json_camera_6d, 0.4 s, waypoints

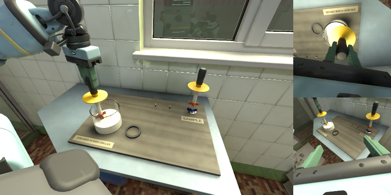R 230 65 156, -53 -11 84, 80 -38 46, 110. L -195 -52 429, 1 82 57, -86 -28 43, 28. Base. Camera 432, 0 -82 -58
{"right": {"position": [0.230, 0.065, 0.156], "rotation": [-0.269, -0.919, -0.289, 0.802, -0.380, 0.461], "gripper": 0.110}, "left": {"position": [-0.195, -0.052, 0.429], "rotation": [-0.511, 0.498, -0.700, -0.859, -0.284, 0.425], "gripper": 0.028}, "base": [0.000, 0.000, 0.000]}

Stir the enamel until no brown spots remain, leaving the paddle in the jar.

{"right": {"position": [0.230, 0.065, 0.157], "rotation": [-0.269, -0.919, -0.289, 0.802, -0.380, 0.461], "gripper": 0.110}, "left": {"position": [-0.168, -0.066, 0.448], "rotation": [-0.511, 0.500, -0.699, -0.860, -0.285, 0.424], "gripper": 0.019}, "base": [0.000, 0.000, 0.000]}
